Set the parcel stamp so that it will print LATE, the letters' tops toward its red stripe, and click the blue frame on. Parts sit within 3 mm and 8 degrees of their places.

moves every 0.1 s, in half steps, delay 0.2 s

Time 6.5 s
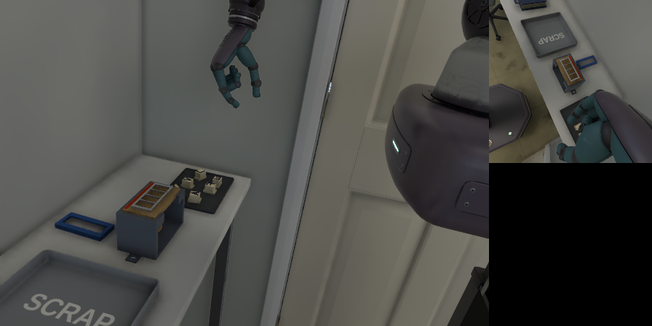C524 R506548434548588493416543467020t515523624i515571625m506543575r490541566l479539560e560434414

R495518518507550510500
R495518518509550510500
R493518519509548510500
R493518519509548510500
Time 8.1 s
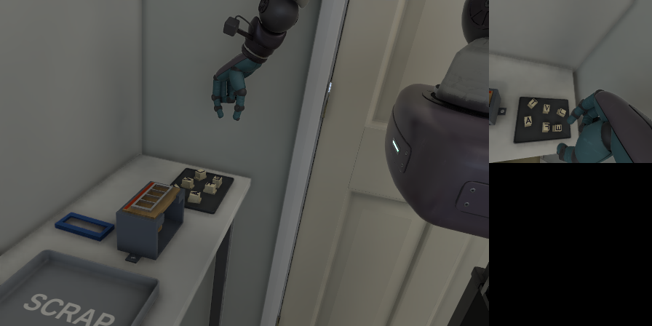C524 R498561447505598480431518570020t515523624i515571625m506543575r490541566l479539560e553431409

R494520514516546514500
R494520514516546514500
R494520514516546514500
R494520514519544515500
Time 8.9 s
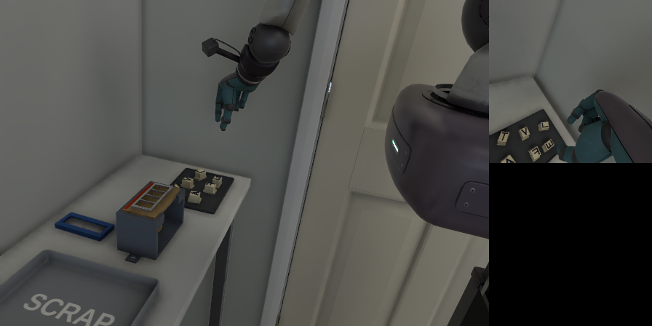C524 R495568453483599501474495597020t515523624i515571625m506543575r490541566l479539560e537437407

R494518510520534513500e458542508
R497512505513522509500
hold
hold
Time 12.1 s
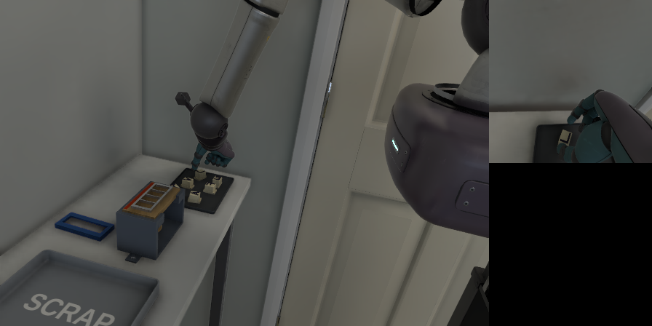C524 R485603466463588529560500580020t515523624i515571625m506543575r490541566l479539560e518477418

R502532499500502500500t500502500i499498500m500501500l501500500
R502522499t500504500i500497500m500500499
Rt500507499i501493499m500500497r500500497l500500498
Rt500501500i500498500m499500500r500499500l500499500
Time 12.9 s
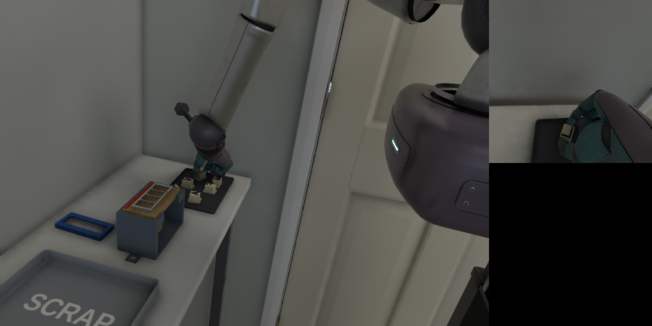C524 R485609467463588529561500579011t515529624i515566625m506543573r490540565l479539559e517483418

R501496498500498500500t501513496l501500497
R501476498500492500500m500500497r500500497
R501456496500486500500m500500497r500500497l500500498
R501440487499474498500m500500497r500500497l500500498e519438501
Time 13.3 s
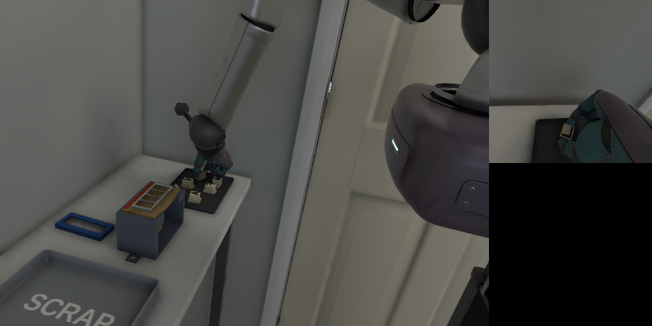C524 R485609467463588529561500579008t515531624i516564625m506543571r490540563l479539557e517483418

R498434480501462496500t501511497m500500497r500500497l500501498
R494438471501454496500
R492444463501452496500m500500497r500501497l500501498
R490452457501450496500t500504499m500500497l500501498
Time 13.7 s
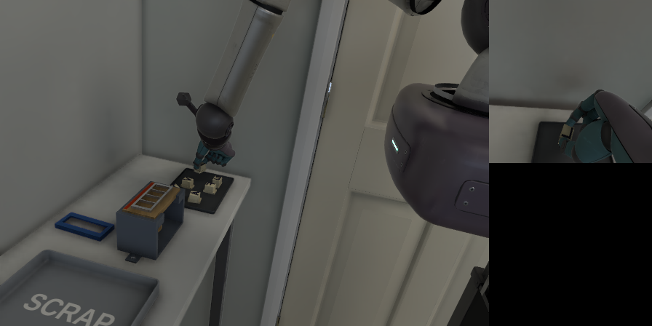C524 R484602465460589524551499586008t515531624i516564625m507543568r490540560l479540554e520474418

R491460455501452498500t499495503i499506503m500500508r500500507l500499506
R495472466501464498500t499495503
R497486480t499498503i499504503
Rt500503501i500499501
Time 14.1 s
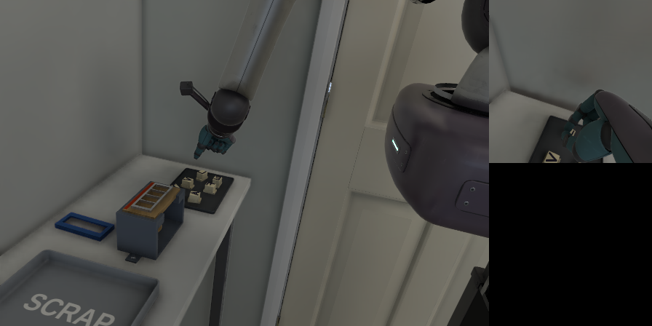C524 R482593458458590513525497597000t516540622i517555623m507543566r491541559l479540554e523465417

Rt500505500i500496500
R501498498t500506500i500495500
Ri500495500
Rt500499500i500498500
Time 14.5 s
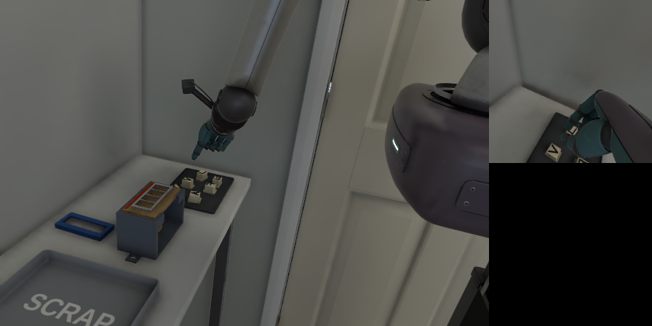C524 R482592456457590510516497599000t515539625i516558626m507543574r490541566l479539559e524463417

R504506507500506500500t500483499i499513499
R509516516499516502500t500481499i499516499
R513526523499526504500
R516530527499534504500
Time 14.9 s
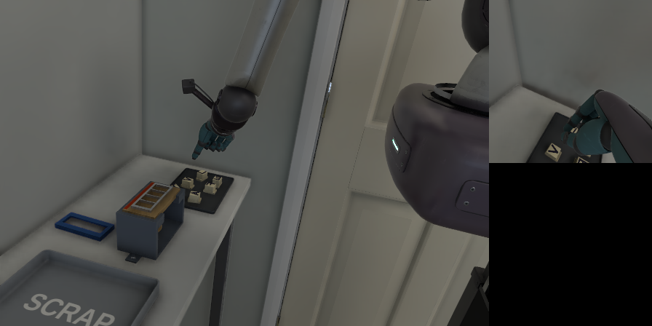C524 R482592456457590510517497598000t515538625i516557626m507543574r490541566l479539559e524463417

R516532529499536504500
R514536529499538504500
R514538527499532504500
R513538523499526502500
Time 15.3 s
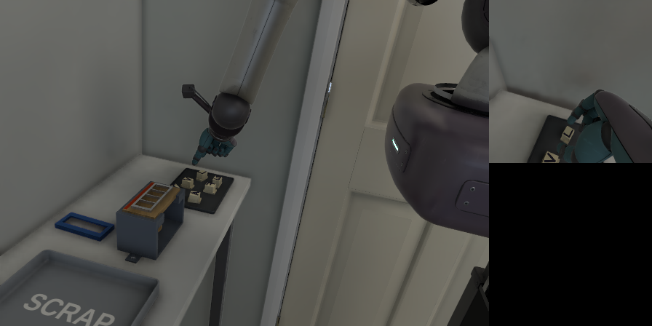C524 R484597461457589516533498594019t515523624i515571625m507543574r490541566l479539559e522468418

R511530516
R507516509501508502500
hold
R502500499
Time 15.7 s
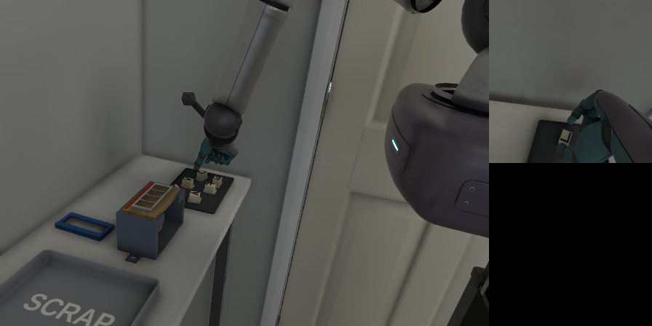C524 R486603465459588522548500588020t515522624i515571625m507543574r490541566l479539559e520475419

R501500498500500500500
hold
R501502498
R499514498
R499526498t500501500
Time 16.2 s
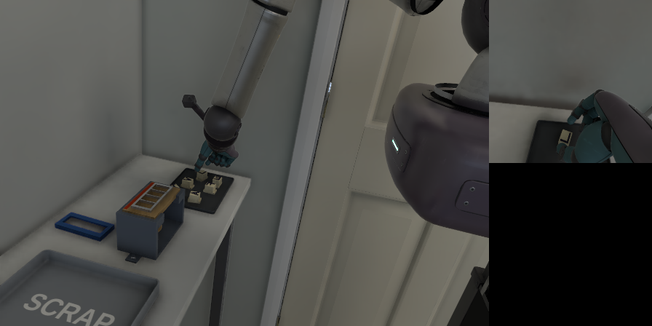C524 R486604466459588523549500587020t515522624i515571625m507543574r490541566l479539559e520476419

R499532498t500505499i500496499m500500499r500500499l500500499
R502530499t500501500i500501500m499500500r500500501l501500500
Rt500504500i500497500r499500500
Rt501508499i501493499m500500497r500500497l500500498
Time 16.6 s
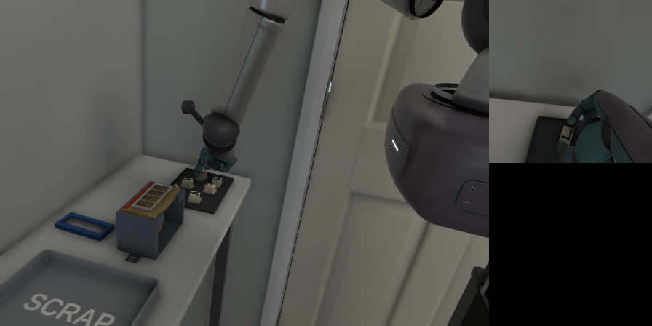C524 R486608465459588523549500587016t515525624i515569625m507543573r490541565l478539559e519479419

Rt500499501i500501501m500500499r500500499l500500499
Rt499500500i500500501m500500501r500500501l500500501
Rt500504499i500496499m500500501r500500501l501500500
Rt501512497i501488497m500500497r500500497l500500497
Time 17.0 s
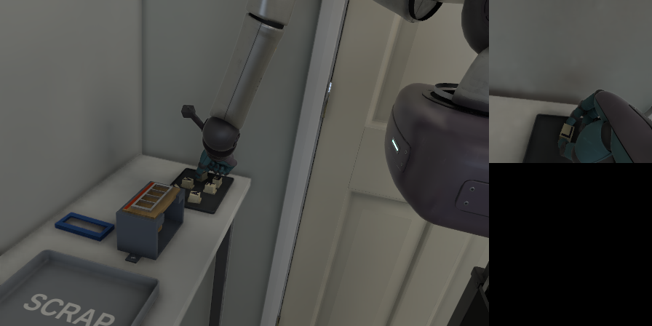C524 R486610466459588523549500587013t515528624i516568625m506543572r490540564l479539558e519481419

Rt500502501i500496500m500500501r500500501l500500501
Rt500499500i499500500l500500502
Rt500504499i500495499m500500501r500500501l500500501
Rt501510497i501490497m500500497r500500497l500500497
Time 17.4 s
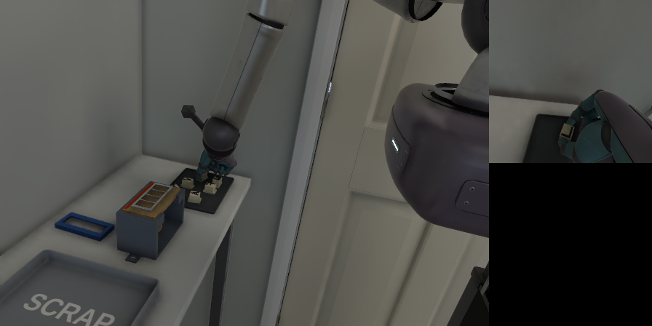C524 R486610466459588523549500587009t515530624i516565625m506543572r490540565l479539558e519481420

Rl501500497
R501492498499498498500t501511497i502489497m500500497r500500497l501501497
R501472496499494498500m500500497r500500497l501501498
R500450494499484498500m500500497l500500498
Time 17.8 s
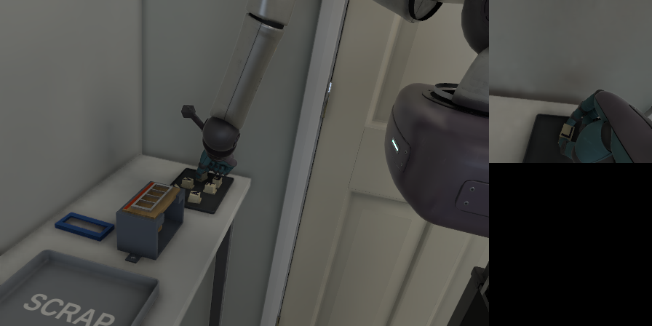C524 R486610466459588523549500587008t515531624i515564625m506543570r490540563l479539556e519481420

R496436487501472498500m500500497r500500497l500500498
R495432476501460498500i501490497m500500497l500500498
R490436465501454496500m500500497r500501497l500501498
R491444459501450496500
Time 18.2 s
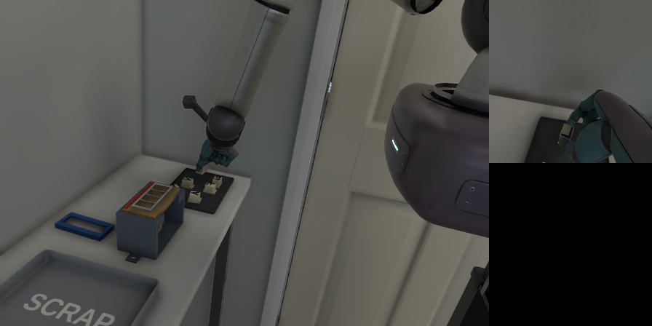C524 R485602464458589519539499592008t515531624i516564625m506543567r490540559l479540554e521475419

R489452453501450496500m500501498l500501498
R488460449501450498500r499501499
R485466446503450497500
R485472446503450497500
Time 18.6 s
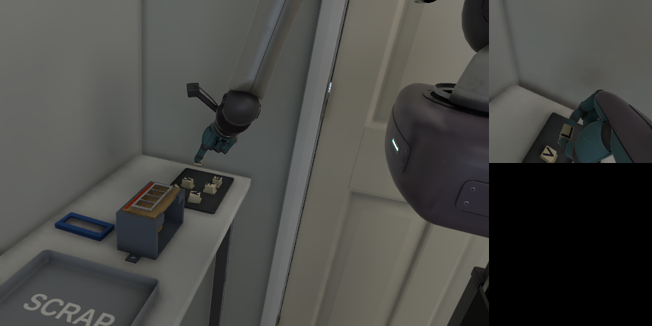C524 R483593457457590507513498599008t515531624i516564625m506544564r490541557l478541551e525465419

R485474446503450497500t500511497m500501499r500502499l500501500
R485478446503450497500
R485478448503450497500
R485480446504450499500
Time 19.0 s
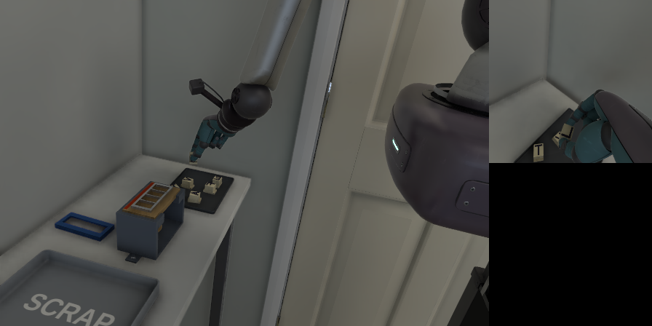C524 R481589448458591497485496599008t515531624i516564625m506545563r490543556l478542551e530460420

R485480446504450499500e540488518
R485480446504450499500
R485478446504450499500
R485478446504450499500
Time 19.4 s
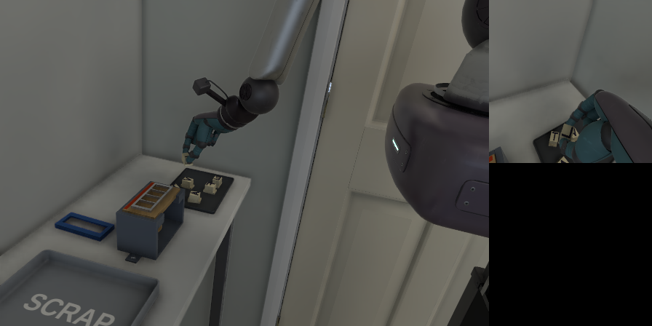C524 R478586439462592488457494590009t515531623i516564625m506545562r490543556l478542551e535457421

R484478444504450499500
R484480444504450499500
R484478442504450501500
R483478440504450501500
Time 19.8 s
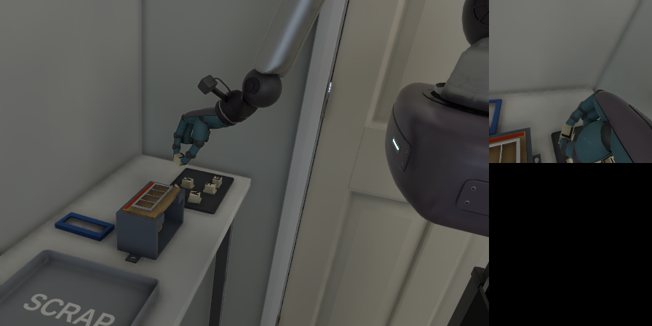C524 R475582430467592480434493574009t515531623i516564625m506545562r490543556l478542551e541455423

R483478440504450501500
R480482437504450501500
R480492435504450501500
R482506436504452501500
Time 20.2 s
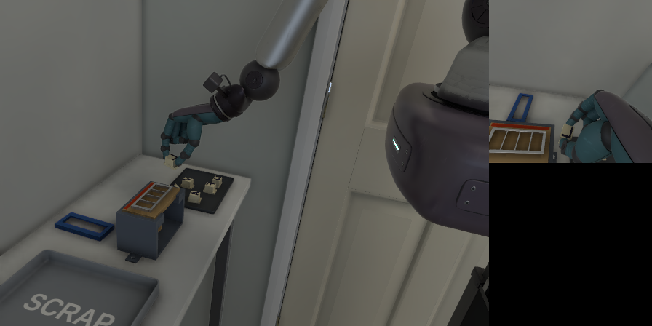C524 R473579420474593474415491553009t515531623i516564625m506545562r490543556l478542551e546455425

R486526450502460501500
R491536467502470501500
R496530485
hold
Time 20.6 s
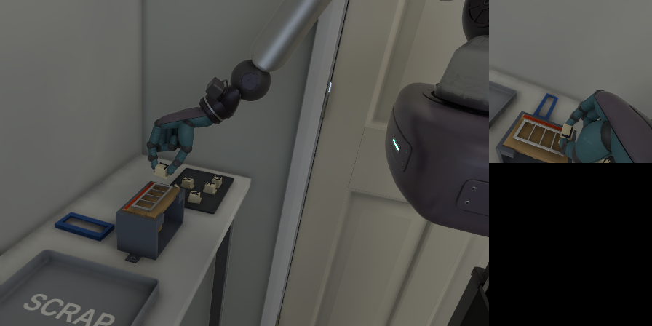C524 R470581411481594470405490529009t514531623i516564625m506545562r490543556l478542551e551460429

hold
hold
hold
R501500498
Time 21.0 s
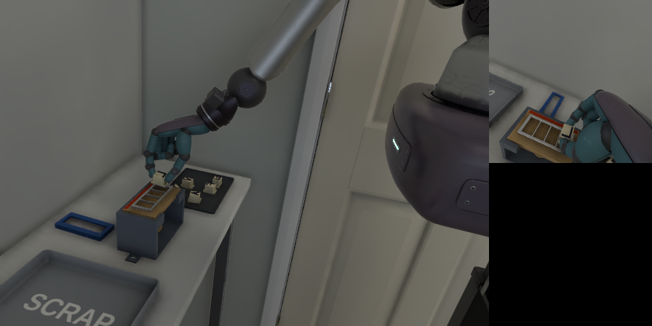C524 R469584410482594470404490524009t514531623i516564625m506545562r490543556l478542551e552466432

hold
R503500495t502511497
R503500495
hold
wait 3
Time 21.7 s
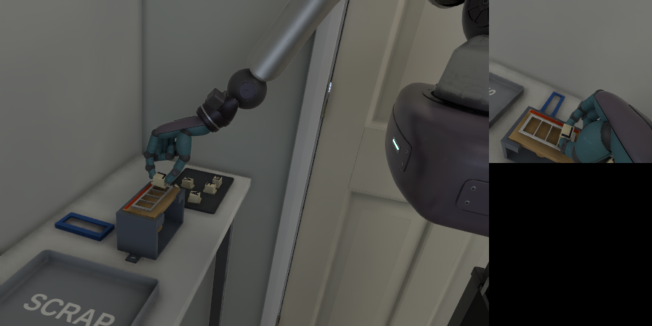C524 R469584409482594470404490524009t515531624i516564625m506545562r490543556l478542551e552466432

R501502502502500501500
R501506504505500503500
R501508504
R502510501
R502508499
R503506497
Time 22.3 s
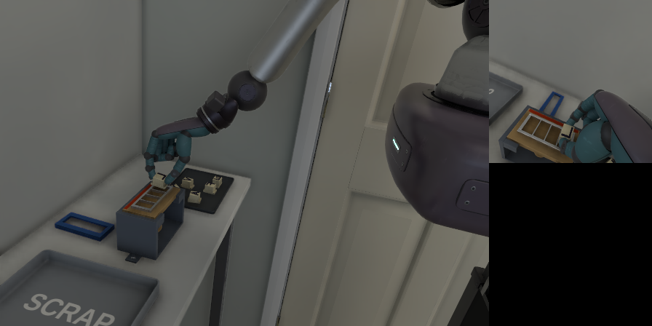C524 R469585410482594471404488524009t515531624i516564625m506545562r490543556l478542551e550466432

R505504495
R504502493498500499500
R502504493491500496500
R501508496483498492500
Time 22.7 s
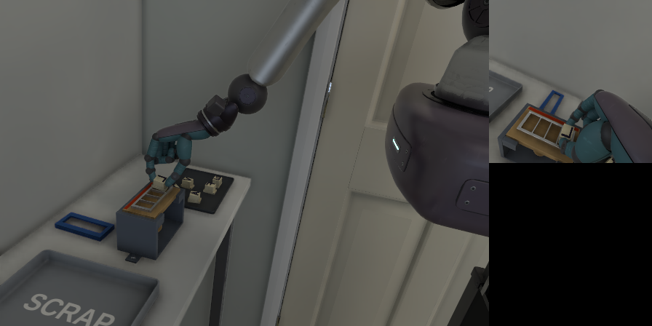C524 R469587410481594471404488524009t515531624i516564625m506545562r490543556l478542551e549466432

R498508501479498491500
R499508511479500491500e674692549
R499502519484502494500e638670524
R500500516488502495500e582616504
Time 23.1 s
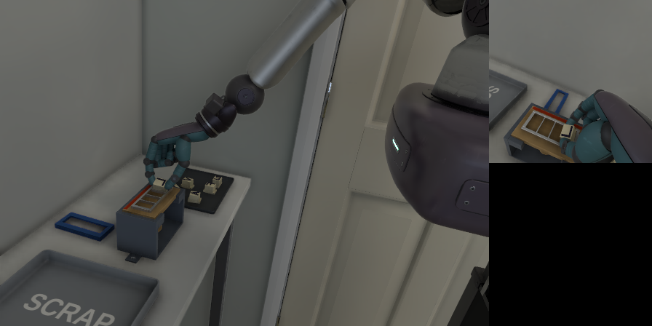C524 R469588408485592464403494523008t515532623i515564625m506545562r490543556l478542551e560476437

hold
R501502502
hold
hold
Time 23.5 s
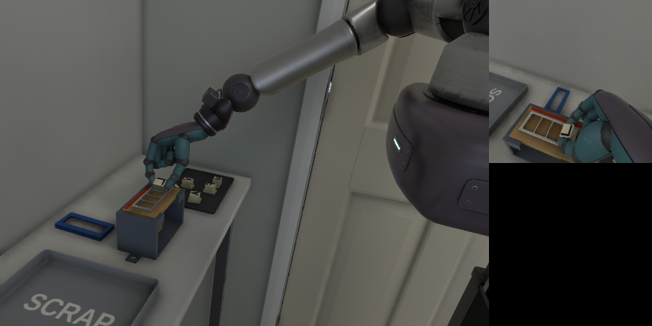C524 R469588410488589457403499524008t516531623i515564625m506545562r490543556l478542551e578498440

hold
R500494500
R500486500
R499480498
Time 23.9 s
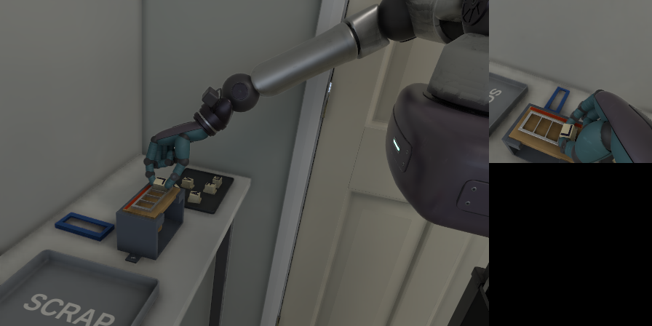C524 R469588410488589456403499525008t516532623i516564625m506545562r490543556l478542551e578499440

R501478498
R501484498t499510497
R501490498
hold
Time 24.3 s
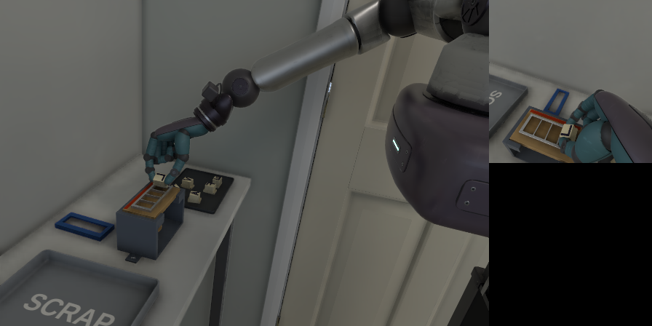C524 R469586411488589456403499525008t516532623i515564625m506545562r490543556l478542551e578497440

hold
hold
hold
Re490484503
hold
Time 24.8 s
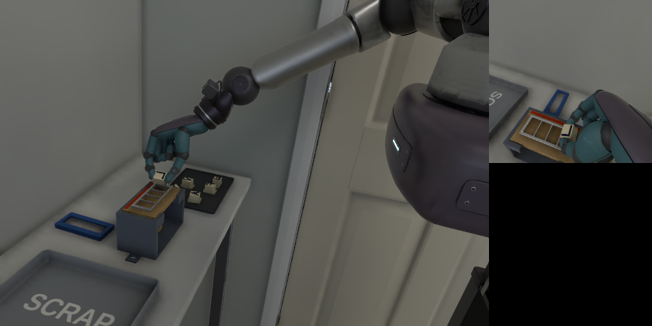C524 R469585411488589456403499525008t514532623i515564625m506545562r490543556l478542551e578496440

hold
R501498498498500501500
R504498499487502506500e518520499
R504498501475502513500
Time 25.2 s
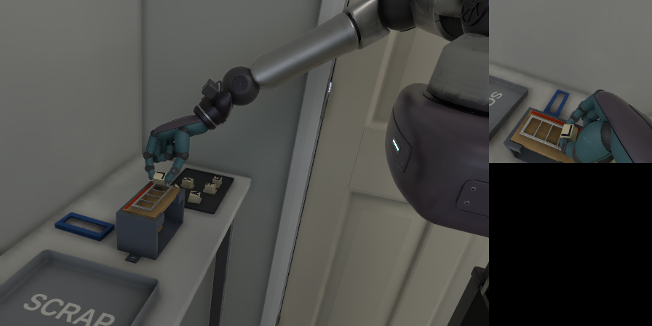C524 R469585410488589456403499525008t514532623i515564625m506545562r490543556l478542551e577494440

R504498501466502520500
R504498501463502523500
R506500500461502523500
R504502499462502521500
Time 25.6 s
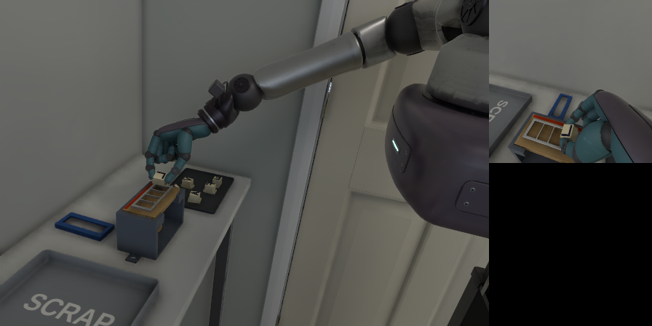C524 R469585410482581445403496526008t514532623i515564625m506545562r490543556l478542551e584505439

R503502497473500516500
R501502498484500509500
hold
Rt502510497
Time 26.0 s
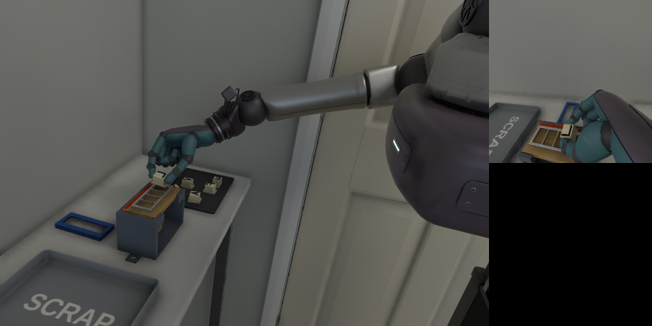C524 R469585410473567431404490528008t514532623i515564625m506545562r490543556l478542551e594528431

hold
hold
hold
Re499494502
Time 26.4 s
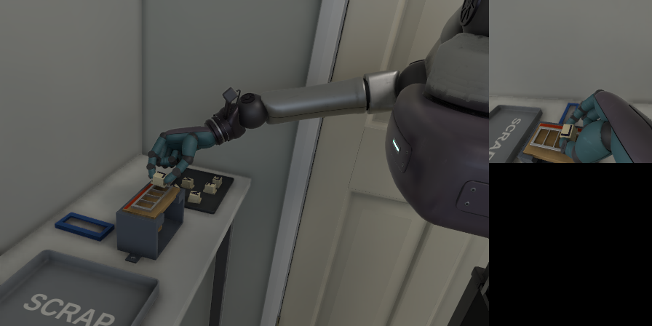C524 R469585410473566430404490528008t515531623i515564625m506545562r490543556l478542551e594530430

R502502501502500501500
R503506503502498501500e497494503
R503510503e497496503
R502510501e495494504
R502510499e497496503
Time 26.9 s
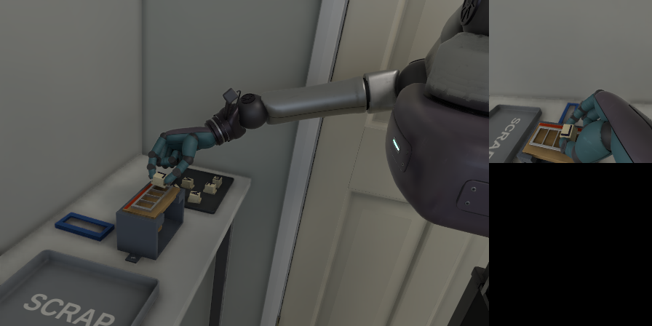C524 R470585410473566430404490528008t515531623i515564625m506545562r490543556l478542551e594530430

R501506498e498498501
R503504495
R504502493
R503504495496500499500
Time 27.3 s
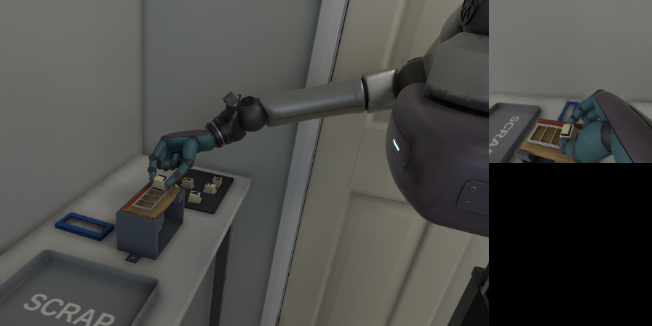C524 R470587410473566430404490527008t515531623i515564625m506545562r490543556l478542551e593529430

R501504498488500495500
R499506502481498491500e481500505
R497508505476498490500e474492509
R497508505479498491500e474492509
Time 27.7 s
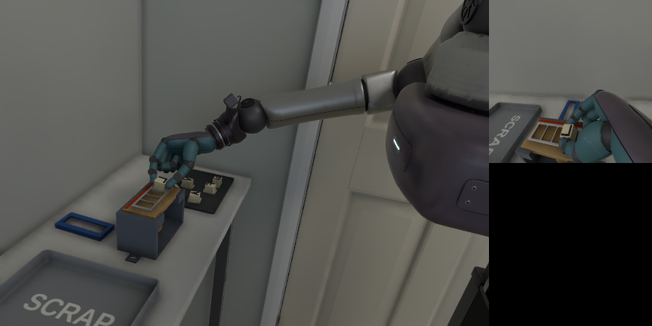C524 R470588410473565429404491527008t515532623i515564625m506545562r490543556l478542551e593530430

R499506504486500494500e481496505
R499504502
hold
R500500500498500501500
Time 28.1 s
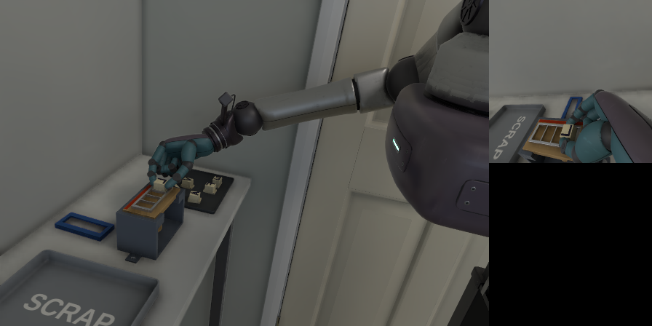C524 R470589410477557421404499527008t515532623i515564625m506545562r490543556l478542551e589529431

hold
hold
hold
hold
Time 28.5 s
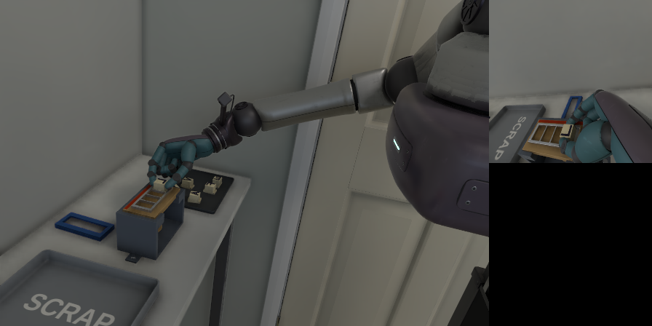C524 R469589411477556420404500527008t515531623i515564625m506545562r490543556l478542551e588529431

Rt500509498i502490498
Rt500504499i501496499
Rt500499500i500501500
Rt500498500i499503500
Rt500498500
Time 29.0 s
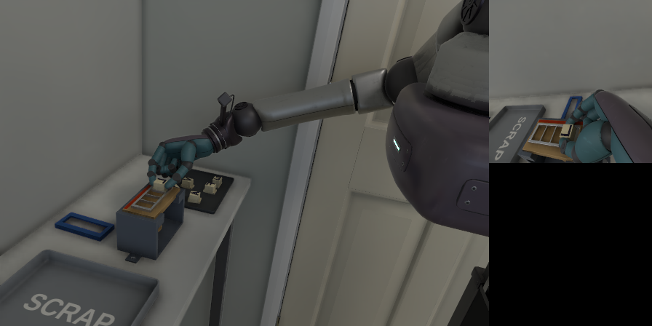C524 R469589411477556420404500527010t515531624i516565625m506545562r490543556l478542551e588530431

Ri500501500
R501498498t500498500m500500501
R502486499504500499500t500495500i500503500m500499505r500500503l500500503
R504468501510500497500m500499506r500498506l501498505
R508460508521498494500t500496501i500503500m500500506r500496505l501497506
R513462517531496491500m500500506r500498505l500499503
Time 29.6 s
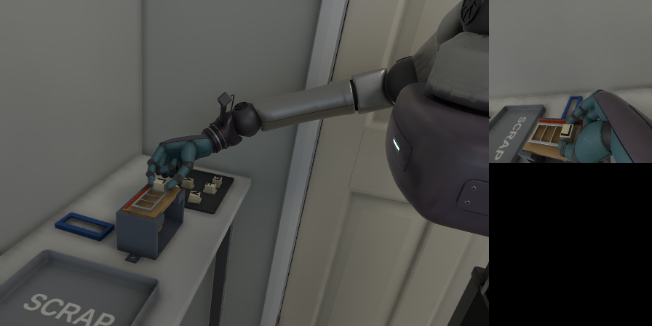C524 R469589411478556420404500527014t515527624i515568625m506545564r490543557l478542552e588529431

R515476525539494491500i500501500m500500502r500501503l500500502
R518490528543492490500t500499500m500500502r500501503l500500502
R518502526545492489500m500500502r500500502
R518508526547492489500m500500503
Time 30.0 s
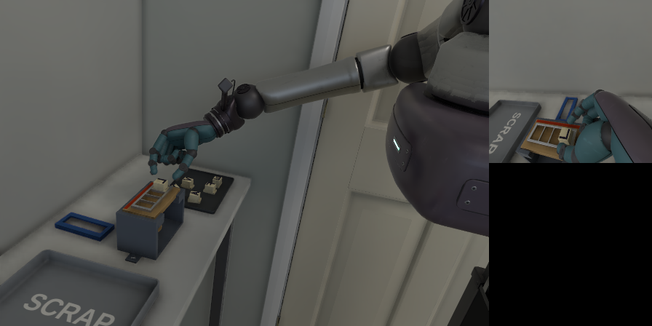C524 R471584414481568429403500525019t515523624i515571625m506544571r490541563l478540557e589516436

R517512524547492489500r500499501l501500501
R517514522547494489500
R516516520547494491500m500500501l500499501
R516516518547492491500
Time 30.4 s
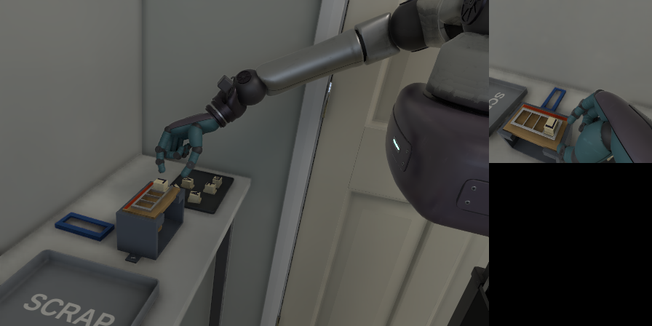C524 R474586419489585448402500521020t515522624i515571625m506544574r490540565l478540559e585501439

R516516518545492491500
R516518518545492491500
R516518518546492493500l501500500
R516516518546492493500
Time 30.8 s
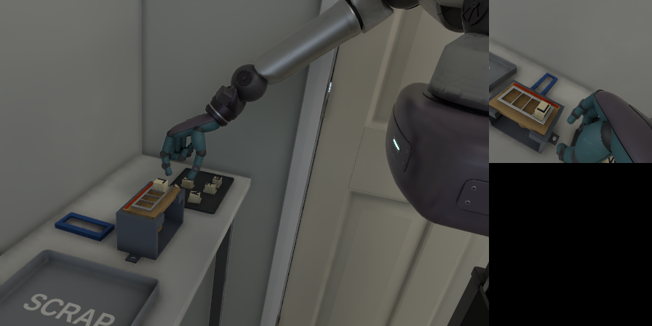C524 R477589424495596472402500517020t515522624i515571625m506544574r490540566l478539560e573482439

R515514523548494495500
R515514525548494495500
R516516527549494497500
R518520528548494495500
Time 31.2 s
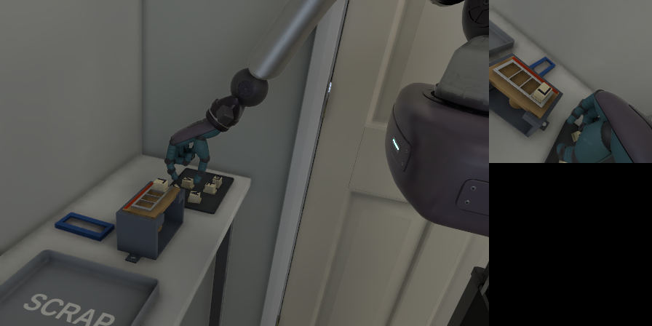C524 R479593427500600496401501513020t515522624i515571625m506544574r490540566l479539560e546462429

R518526526548494495500
R517532524550492494500
R516536520545494496500
R514542515536494496500
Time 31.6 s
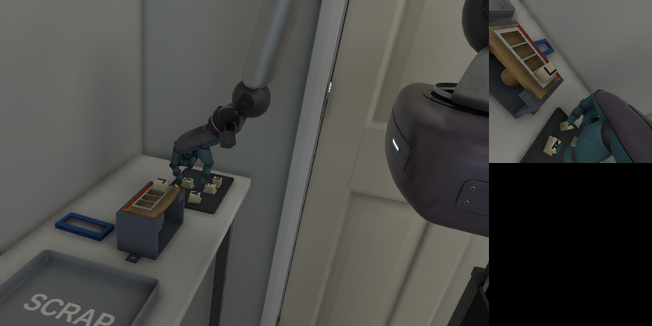C524 R482596433502597523400500510020t515522624i515571625m506544574r490540566l479539560e523459414

R511534509524496497500
R507522504514498498500
hold
hold
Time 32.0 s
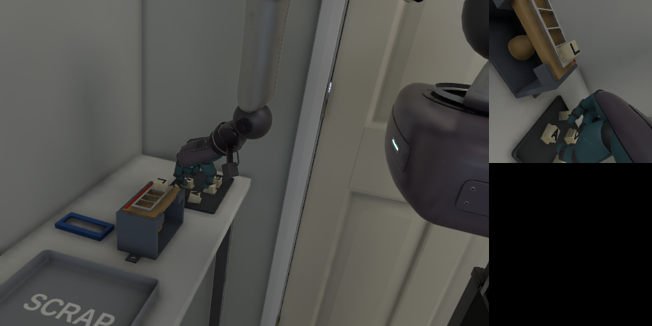C524 R484602436503590543400500506020t515522624i515571625m506544574r490540566l479539560e510467405

hold
hold
hold
hold
hold
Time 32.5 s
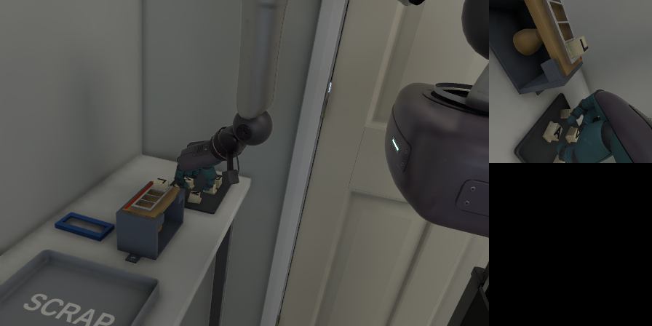C524 R484604437503589546400500506020t515522624i515571625m506544574r490540566l479539560e508469404

R501498502
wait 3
R502512499
R502524499
R502532499t500505499i500496499m500500499l500500499
